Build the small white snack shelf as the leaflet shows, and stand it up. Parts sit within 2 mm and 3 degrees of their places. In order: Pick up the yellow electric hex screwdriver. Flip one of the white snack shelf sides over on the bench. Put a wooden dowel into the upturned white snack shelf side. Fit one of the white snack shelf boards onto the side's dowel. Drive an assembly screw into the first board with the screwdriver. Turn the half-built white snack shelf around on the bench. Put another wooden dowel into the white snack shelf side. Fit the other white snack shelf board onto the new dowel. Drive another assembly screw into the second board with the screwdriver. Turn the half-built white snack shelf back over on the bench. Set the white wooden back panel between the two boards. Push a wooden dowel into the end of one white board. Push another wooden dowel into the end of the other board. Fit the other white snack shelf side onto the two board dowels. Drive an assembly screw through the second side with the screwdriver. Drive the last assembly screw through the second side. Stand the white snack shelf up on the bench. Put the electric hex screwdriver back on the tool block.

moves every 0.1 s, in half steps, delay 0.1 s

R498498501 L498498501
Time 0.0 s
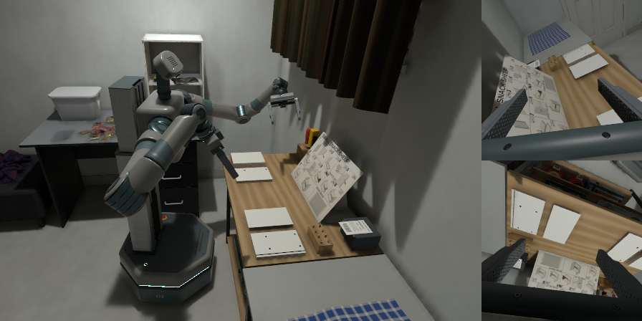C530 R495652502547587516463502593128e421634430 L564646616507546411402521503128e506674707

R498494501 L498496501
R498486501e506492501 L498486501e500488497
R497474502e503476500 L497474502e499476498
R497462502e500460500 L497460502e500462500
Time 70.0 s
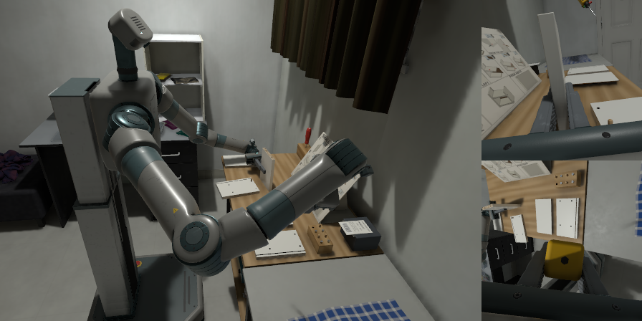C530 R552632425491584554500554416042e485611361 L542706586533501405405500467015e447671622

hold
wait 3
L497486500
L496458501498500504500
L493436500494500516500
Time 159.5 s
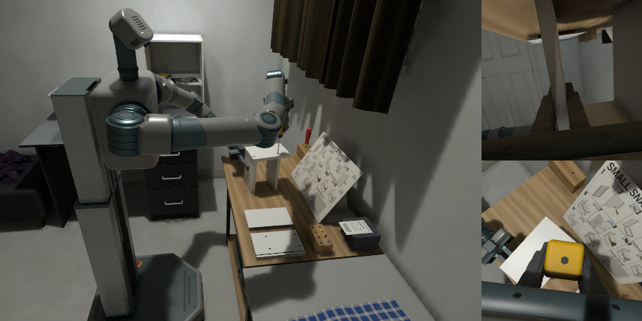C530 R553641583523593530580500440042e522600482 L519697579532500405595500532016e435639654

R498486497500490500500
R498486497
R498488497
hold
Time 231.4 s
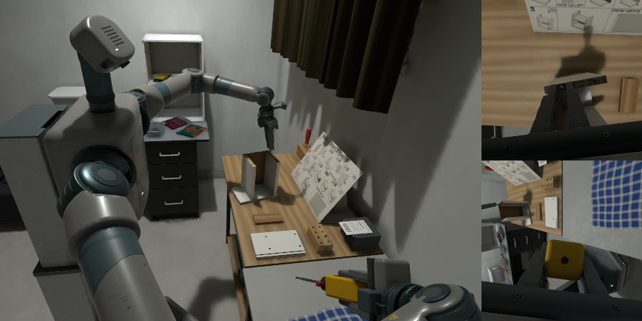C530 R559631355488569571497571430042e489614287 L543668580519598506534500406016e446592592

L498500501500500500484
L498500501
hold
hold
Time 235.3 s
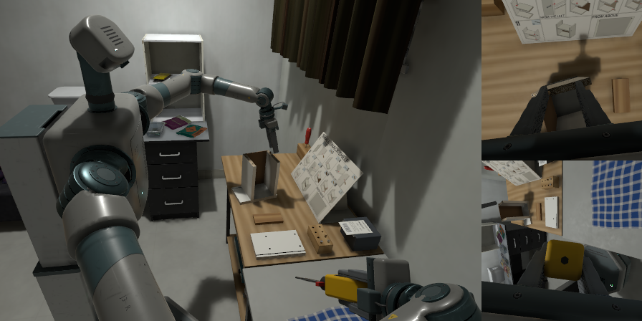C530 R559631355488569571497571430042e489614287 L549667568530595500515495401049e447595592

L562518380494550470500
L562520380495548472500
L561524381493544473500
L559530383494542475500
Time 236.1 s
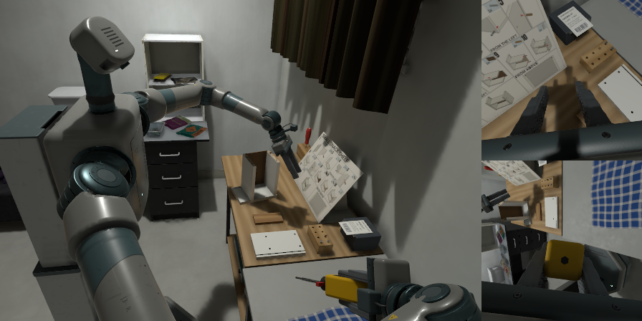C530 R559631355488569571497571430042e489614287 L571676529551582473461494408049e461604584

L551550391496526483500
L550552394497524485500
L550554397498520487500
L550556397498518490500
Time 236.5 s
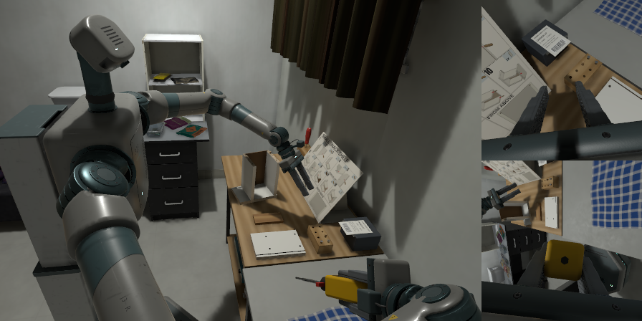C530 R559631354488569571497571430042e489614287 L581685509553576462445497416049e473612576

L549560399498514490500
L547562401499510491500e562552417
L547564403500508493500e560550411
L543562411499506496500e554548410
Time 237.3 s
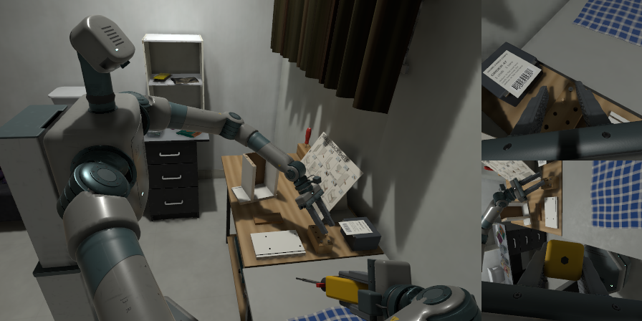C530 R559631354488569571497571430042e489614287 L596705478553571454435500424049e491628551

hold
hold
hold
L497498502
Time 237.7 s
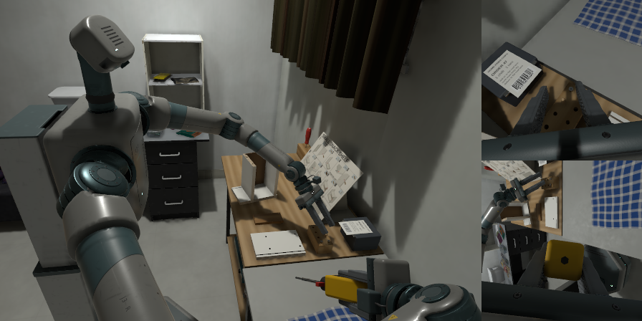C530 R559631354488569571497571430042e489614287 L596705478553571455435500424049e491628551

hold
hold
L497514502499500498471
L498532504
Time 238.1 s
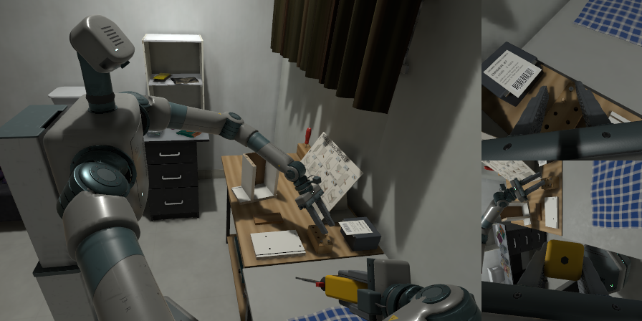C530 R559631354488569571497571430042e489614287 L596705478554571455435500424049e491627551

L498542504
L498538501499500498500
L498524501
hold
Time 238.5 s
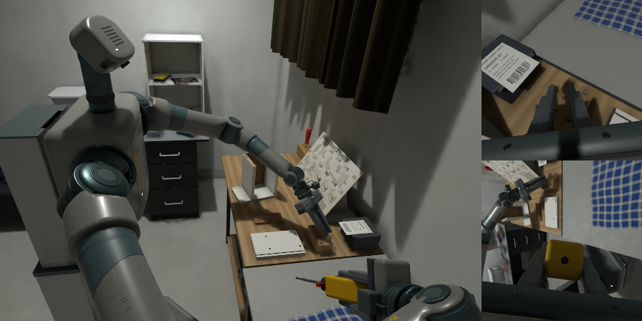C530 R559631354488569571497571430042e489614287 L596713478554571454435500424020e491633549

hold
hold
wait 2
L497496500500500500479
hold
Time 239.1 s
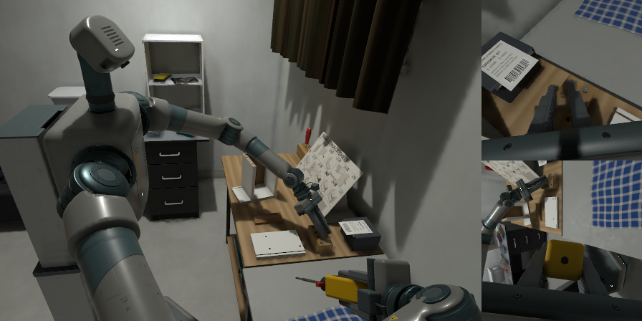C530 R559631354488569571497571430042e489614287 L597713479554570454435500424020e491633548

hold
hold
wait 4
L496484501
L496458501
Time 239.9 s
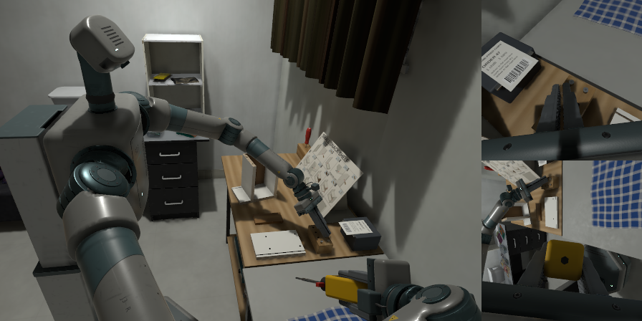C530 R559631354488569571497571430042e489614287 L597713478554571454435500424006e491633548

L486436515
L464428535
L441434559500498500500
L425440575498496501500
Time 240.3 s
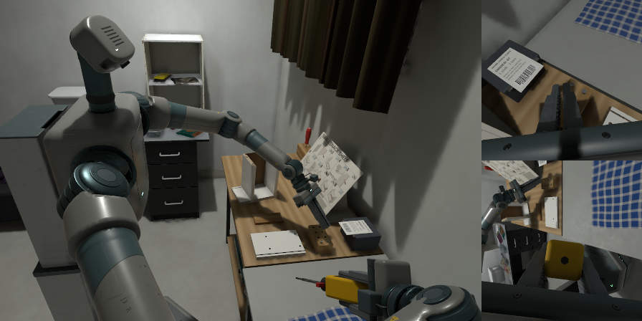C530 R559631354488569571497571430042e489614287 L593702482554571455435501424006e489627554

L418446582498494501500e426464589
L418446585497492500500e422464584
L418448585500490500500e419464579
L418448585500488500500e413468574
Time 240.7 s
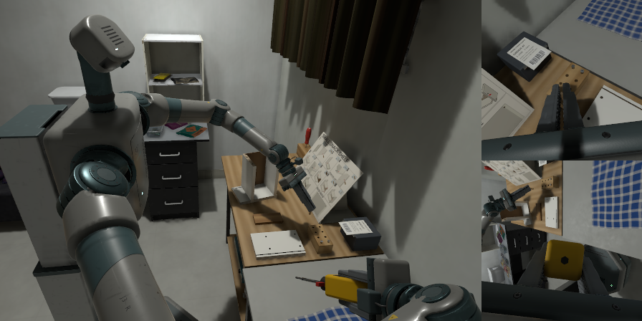C530 R559631354488569571497571430042e489614287 L578692499557570457440500420006e472619574

L419446584500486500500e411468568
L421446585498484501500e407466563
L419446586498484501500e405468557
L419446586500482500500e402468552
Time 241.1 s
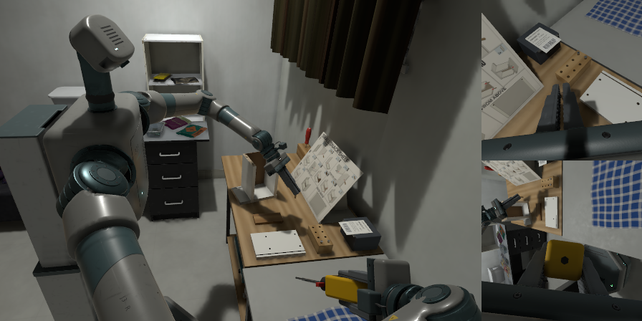C530 R559631354488569571497571430042e489614287 L565683512560570462447500415006e459615584

L419448586500480500500e399468547
L419448586500478500500e401462540
L420450588500476500500
L420452591500474500500
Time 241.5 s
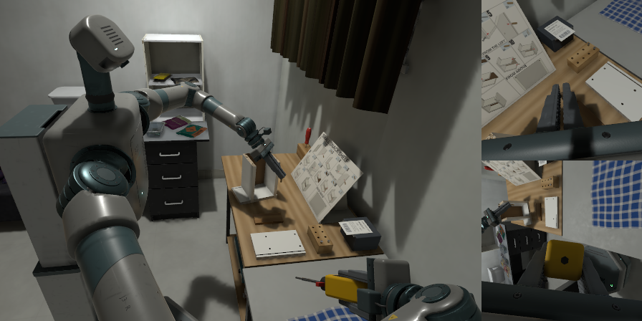C530 R559631355488569571497571430042e489614287 L551674528565570470458500409006e440608593

L418454592498472501500
L416458593498470501500
L416462593500468500500
L415466594500466500500
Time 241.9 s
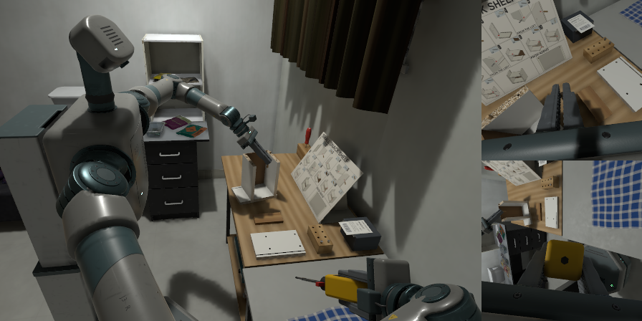C530 R559631355488569571497571430042e489614287 L535665546569570484477500403006e415600598

L416470596500464500500
L414476597500462500500
L423492586500466500500
L440518564500474500500
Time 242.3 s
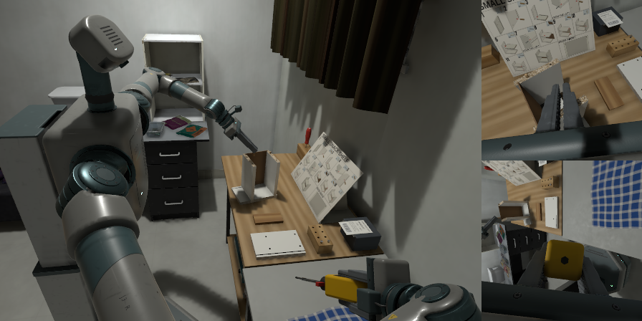C530 R559631355488569571497571430042e489614287 L521661562571570498497500400006e400595598

L462530539501484502500
L482524520
L493510507500496500500
L497502502500498500500
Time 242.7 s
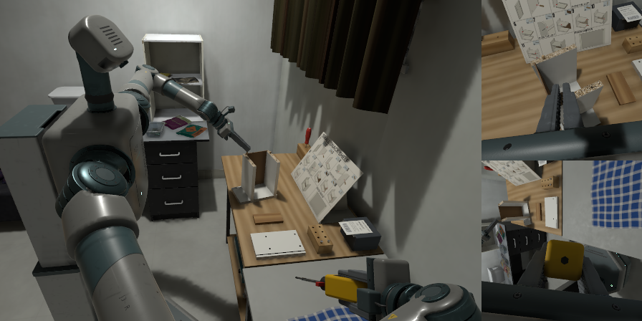C530 R559631355488569571497571430042e489614287 L515665568571570505507500400006e393592597

L497498500
hold
hold
hold
L500504500
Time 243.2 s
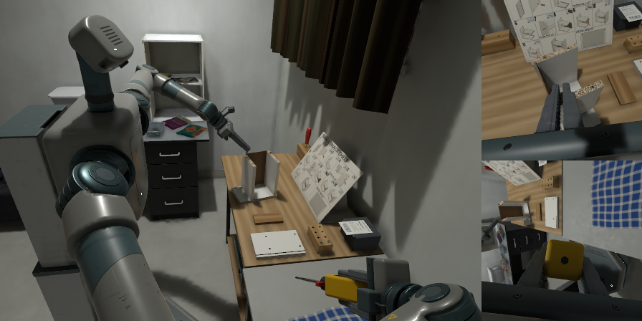C530 R559631355488569571497571430042e489614287 L515665569571570505508500400006e393592597

L500508500
L500512500
L500512500
hold
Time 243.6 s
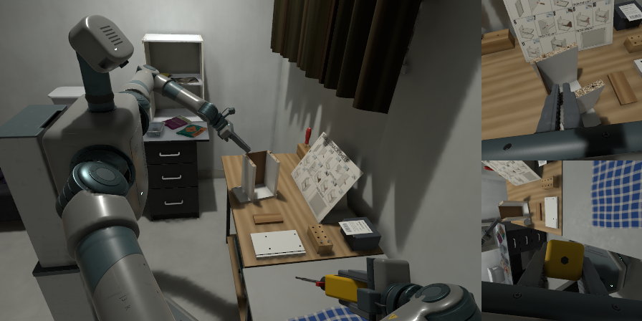C530 R559631355488569571497571430042e489614287 L516667569571570505508500400006e393593597

hold
L497504500
L497510500
L497514500
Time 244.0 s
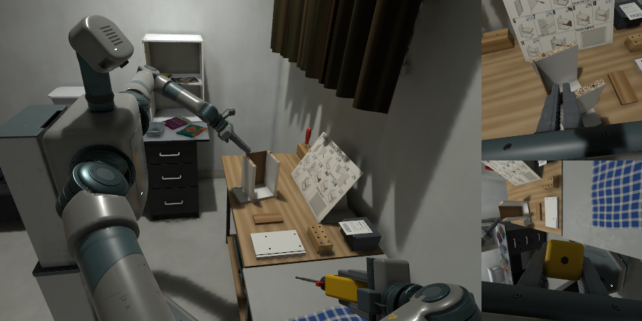C530 R559631355488569571497571430042e489614287 L516668569571571505508500400006e394593598

L498516501
L497516500
L497518500
R498498501 L498518501
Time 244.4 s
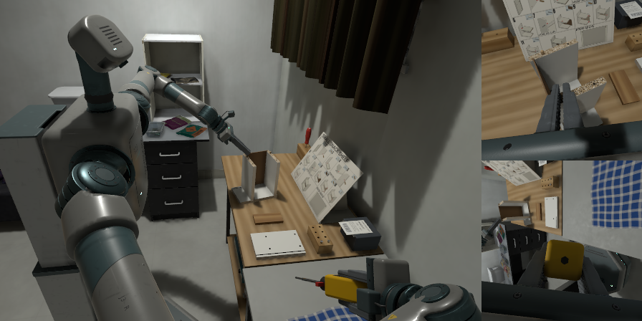C530 R559631354488569571497571430042e489614287 L516670569571570506508500400006e395594598

L498514501
L498506501
L498500501
hold
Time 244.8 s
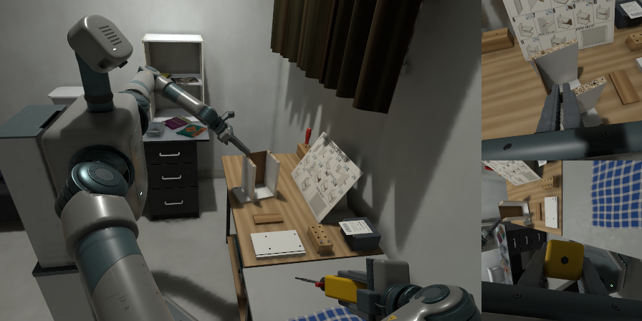C530 R559631354488569571497571430042e489614287 L516671569571570506508500400006e395594598

hold
hold
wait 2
L497500500500500500510
hold
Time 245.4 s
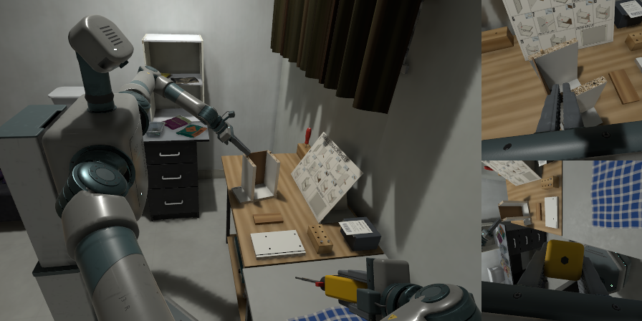C530 R559631355488569571497571430042e489614287 L516671569571570505507500400006e395594598

hold
hold
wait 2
L498496501500500503500
L500490503499498516500
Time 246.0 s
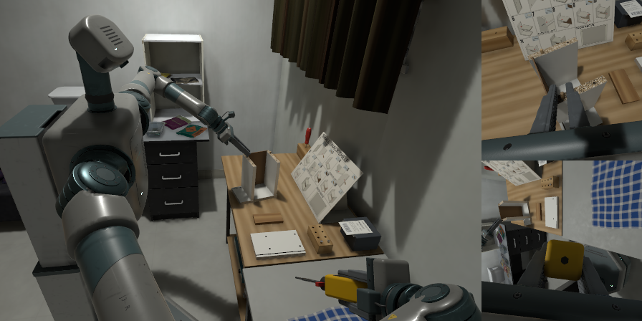C530 R559631355488569571497571430042e489614287 L516671569571570505507500400016e395594598

L497484502497498531500
L494484499498500546500
L490490497496502554500
L489496495495502559500
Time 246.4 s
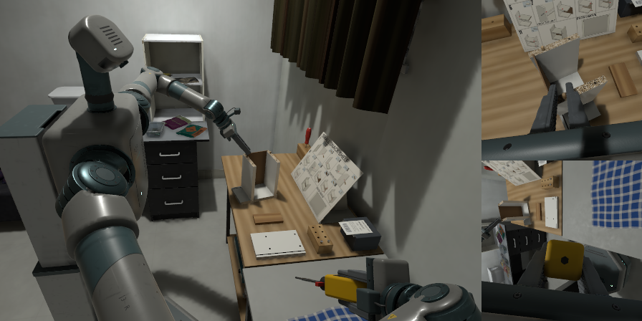C530 R559631355488570571497571430042e489614287 L516669569559581505509500400016e399595598

L488498496495500562500e615512500
L489498495494500553500e604508495
L492494499497500534500
L492498499
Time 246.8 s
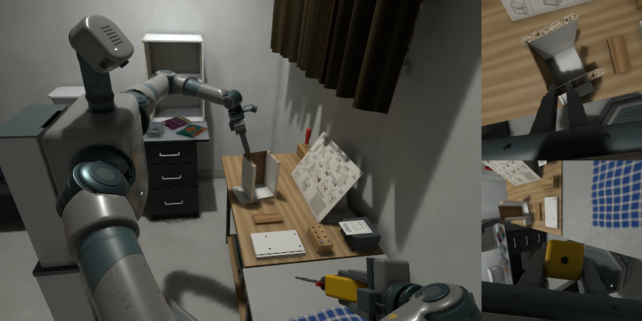C530 R559631355488570571497571430042e489614287 L514668569527596502508500400016e417597598

hold
hold
hold
L500500500500500500484
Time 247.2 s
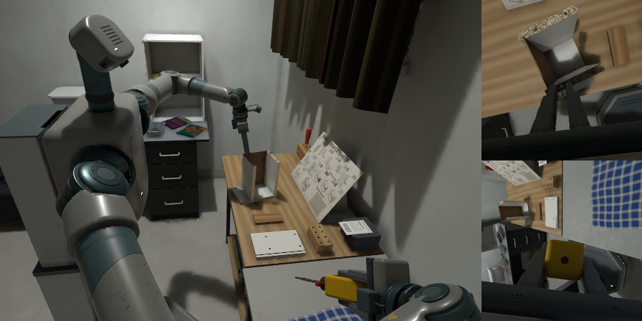C530 R559631355488569571497571430042e489614287 L513668568520598501508500400016e420597598

hold
hold
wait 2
L498504501
L498510501
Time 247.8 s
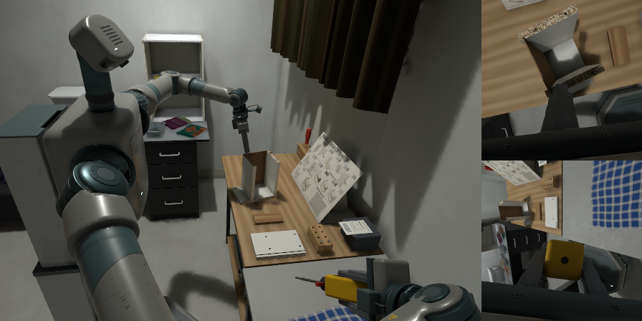C530 R559631355488569571497571430042e489614287 L514668568520598501508500400000e420597598

L497514500
L497512500
L497512500
L497518500
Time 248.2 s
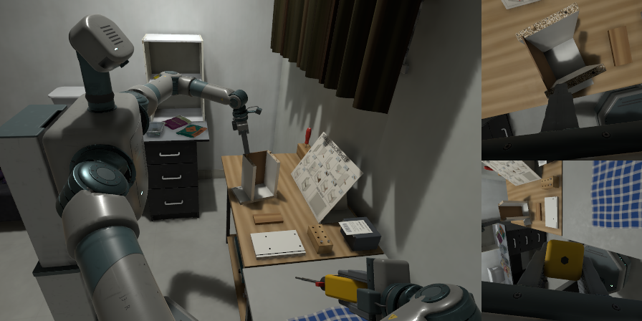C530 R559631355488569571497571430042e489614287 L514670569520598502508500400000e420598598

L497522500500500500500
L497526500
L497530500
L497532500
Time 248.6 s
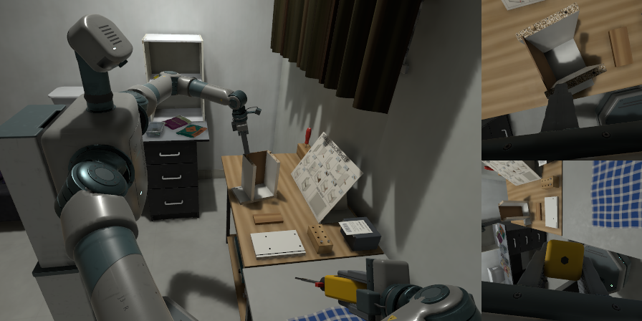C530 R559631354488569571497571430042e489614287 L514671569521598502508501400000e420598598

L497534500
L497536500
L497540500
L497542500
